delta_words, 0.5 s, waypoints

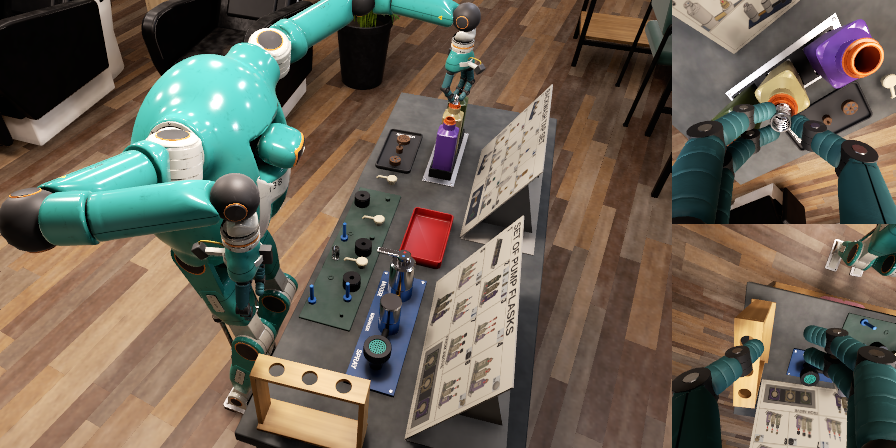R -147 774 629, 0 100 0, 5 0 100, 36, tips 0 -27 145, 12 26 147, -12 26 147. L 345 850 1444, 2 100 2, -82 3 -57, 10, tips 0 13 145, 12 -15 146, -12 -11 146. Base. Camera 1866, 0 69 73, 100 0 0

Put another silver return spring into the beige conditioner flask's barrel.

R right 0 close 1t500500500i500500500m500500500 L down 6 close 10t500496499i500504499m500502499 B500500500
